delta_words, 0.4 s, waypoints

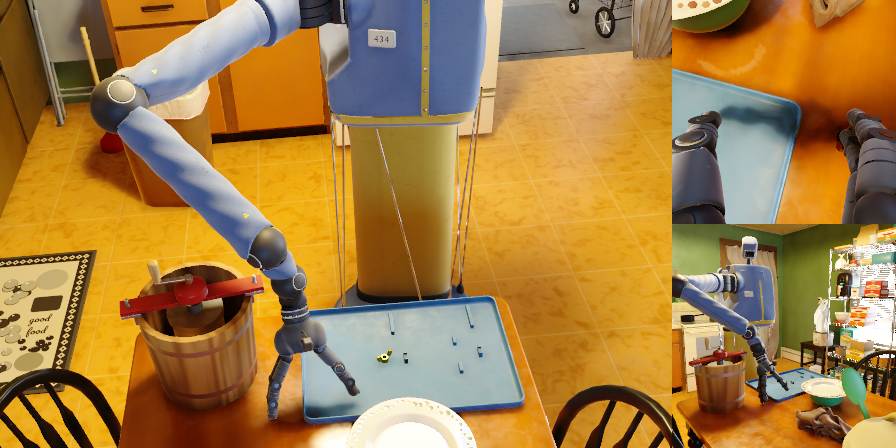R -126 1393 1129, 13 86 -48, -96 0 -27, 152, tips 0 -92 177, 15 90 178, -15 88 179. Base. Camera 1436, -3 63 78, 100 5 0

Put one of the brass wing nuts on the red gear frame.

R left 5 up 25 tipaway 2 cw 2 close 21t500515501i500484501m500487499 B500500500
